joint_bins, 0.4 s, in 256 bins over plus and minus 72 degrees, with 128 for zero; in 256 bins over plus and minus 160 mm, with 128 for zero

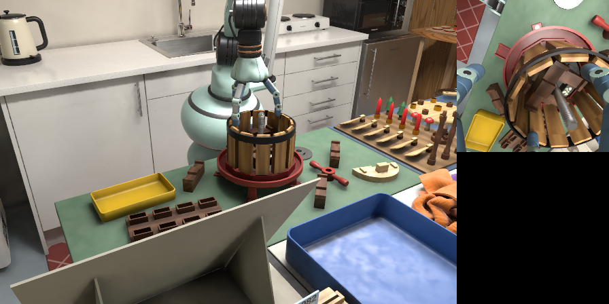R joints 31 5 111 7 53 -32, 354 -205 183, 4 0 -100, 100 -5 4, 131, tips 0 -74 146, 63 36 147, -64 37 147. Torso joints 243. Base. Camera 1138 -778 576, -74 48 -47, 54 84 -1

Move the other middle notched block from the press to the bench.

127 134 135 129 115 125 234 128 128 128 128 128 128 128 128 128 128 128 128 128
